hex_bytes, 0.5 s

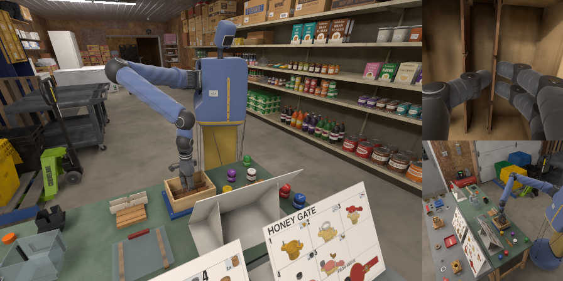R -128 640 769, -1 100 3, -43 -3 90, 3, tips 0 -13 176, 15 13 177, -15 13 177. Base. Camera 1485, -1 44 90, 100 2 0

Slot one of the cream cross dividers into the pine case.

7F680A715800800800F388007D980E80080B80D80080B80D800800800
